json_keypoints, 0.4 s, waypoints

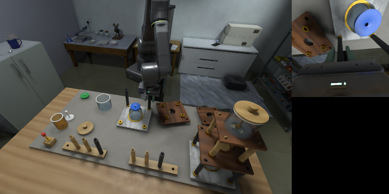R 352 225 119, -22 -9 -97, 38 -92 0, 34. Base. Camera 837 521 655, -62 -41 -67, -57 82 2
{"arm": {"points": [378.2, 235.4, 235.7, 341.9, 249.8, 119.0, 362.7, 199.5, 119.0]}, "base": [0.0, 0.0, 0.000]}

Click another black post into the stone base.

{"arm": {"points": [396.9, 231.8, 324.6, 365.4, 247.7, 206.7, 386.3, 197.4, 206.9]}, "base": [-0.1, 0.1, 0.000]}
